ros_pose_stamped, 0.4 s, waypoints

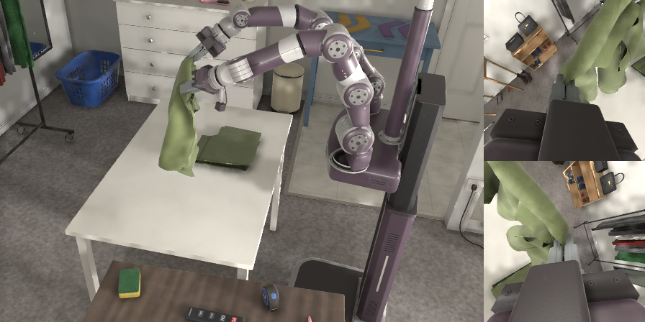R 647 125 568, 67 34 -66, 72 -11 68, 7. L 595 284 545, 85 -14 -52, -45 -70 -56, 6. Base. Camera 26 1530 1264, 23 -77 -59, -95 -31 3
right_pose: {position: {x: 0.6466, y: 0.1255, z: 0.5676}, orientation: {x: 0.633, y: 0.654, z: 0.391, w: 0.133}}
right_gripper: {position: 0.0071}
left_pose: {position: {x: 0.5947, y: 0.2845, z: 0.5448}, orientation: {x: -0.790, y: 0.366, z: -0.473, w: 0.133}}
left_gripper: {position: 0.0064}
base: {forward: 0.0000, left: 0.0000, turn_left: 0.000}

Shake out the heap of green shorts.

right_pose: {position: {x: 0.6467, y: 0.1253, z: 0.5681}, orientation: {x: 0.633, y: 0.654, z: 0.393, w: 0.133}}
right_gripper: {position: 0.0043}
left_pose: {position: {x: 0.6007, y: 0.2972, z: 0.5742}, orientation: {x: -0.763, y: 0.421, z: -0.459, w: 0.175}}
left_gripper: {position: 0.0076}
